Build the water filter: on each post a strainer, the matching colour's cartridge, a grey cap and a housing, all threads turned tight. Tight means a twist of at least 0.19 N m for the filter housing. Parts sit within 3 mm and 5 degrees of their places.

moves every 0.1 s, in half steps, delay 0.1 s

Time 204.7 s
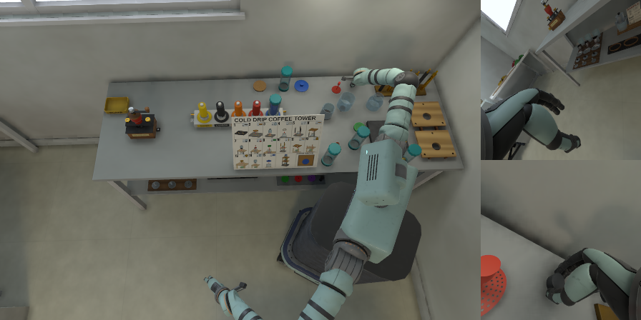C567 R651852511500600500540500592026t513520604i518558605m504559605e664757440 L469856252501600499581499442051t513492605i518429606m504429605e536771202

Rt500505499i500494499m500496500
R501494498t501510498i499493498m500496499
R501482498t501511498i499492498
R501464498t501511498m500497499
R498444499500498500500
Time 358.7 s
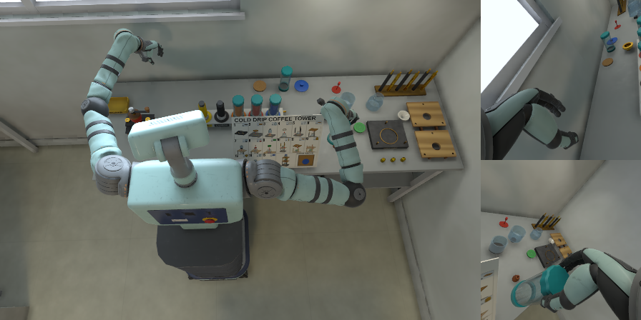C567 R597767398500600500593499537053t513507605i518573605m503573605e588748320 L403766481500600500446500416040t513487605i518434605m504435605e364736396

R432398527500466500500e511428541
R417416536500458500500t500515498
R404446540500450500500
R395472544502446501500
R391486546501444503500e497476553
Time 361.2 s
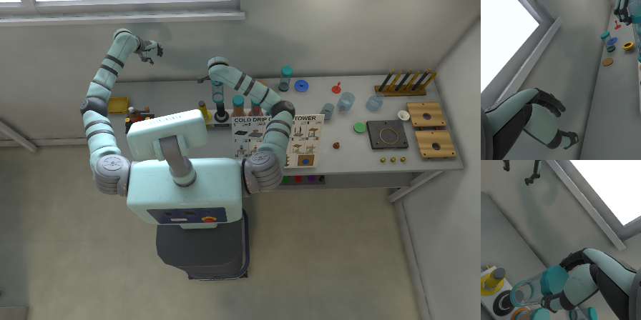C567 R470771456500600500488501599053t513507604i518573605m503573605e536749400 L402766482500600500446500416040t513487605i518434605m504435605e364736396

R498508499
R499498497
Rt499516499
hold
hold
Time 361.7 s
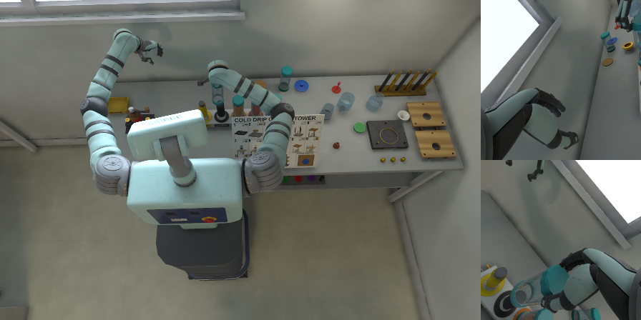C567 R469774456500600500487500599053t513507604i518573605m503573605e536752399 L402766482500600500446500416040t513487605i518434605m504435605e364736396

R502496497
R505496496
hold
hold
hold
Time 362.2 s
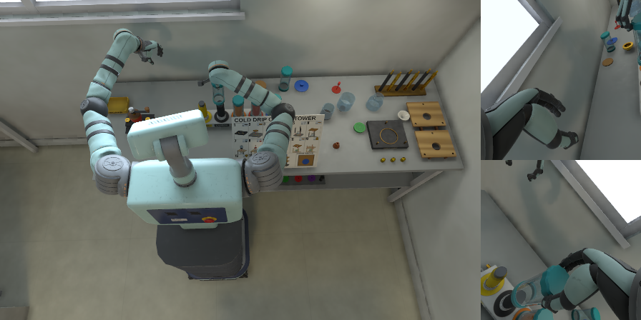C567 R470774456500600500487500599053t512507605i518573605m503573605e536752399 L403766481500600500446500416040t513487605i518434605m504435605e364736396

R498508496501500496500
R496522495500500493500
R496542495499500494500
R499556497
R501562498
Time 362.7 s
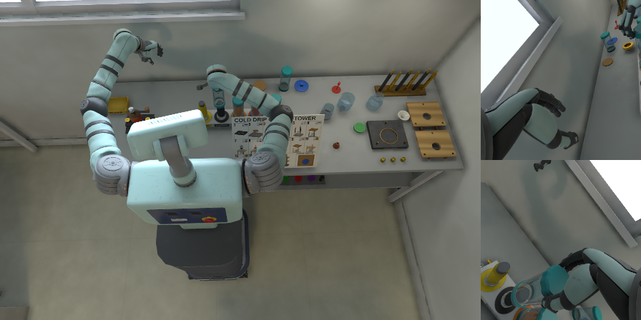C567 R469782456504600499488501599053t512507605i518573605m503573605e535754398 L402766481500600500446500416040t513487605i518434605m504435605e364736396

R501562498t501516498i499492500
R501562496
R502562497
R502552497
R499542497
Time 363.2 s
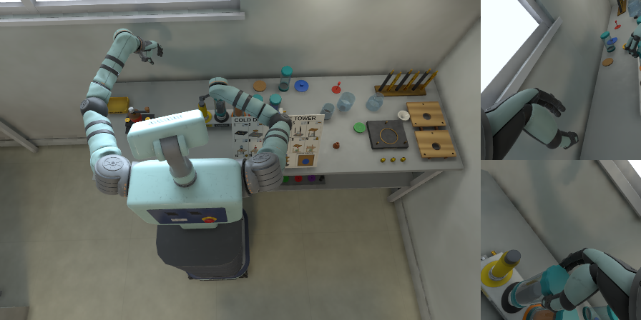C567 R469800456504600499487501599053t512508604i518573605m503574605e534763394 L403766481500600500446500416040t513487605i518434605m504435605e364736396

R499528497
R501516498
R502510497
R502510497
R501510498
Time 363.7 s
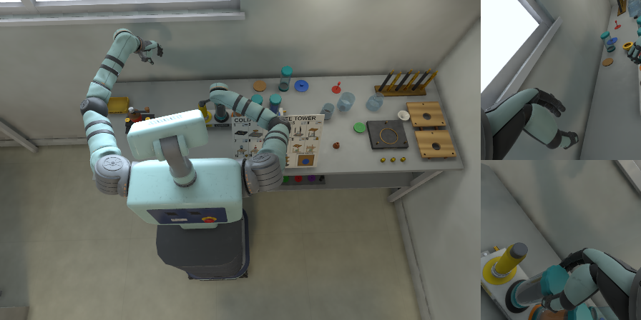C567 R469807455504600500487501599053t512508604i518573605m503574605e534766392 L402766482500600500446500416040t513487605i518434605m504435605e364736396

R501508498t502515499
R501504498
hold
R501498496
hold
R501498496500504500500
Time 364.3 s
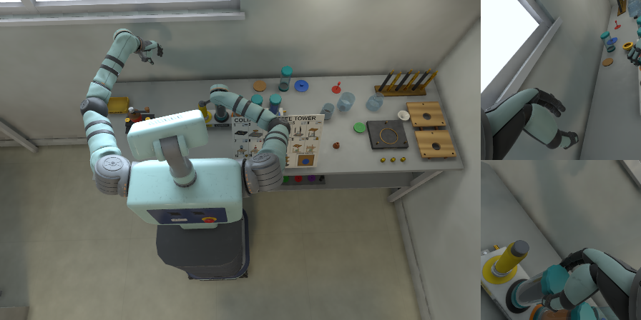C567 R469809456504600500487501599053t513509604i518574605m503575605e533767391 L403766481500600500446500416040t513487605i518434605m504435605e364736396

R499498497500524500500
R499500497500546500500
R498500499500568500500
R497500501500582500500
R497500501501588498500
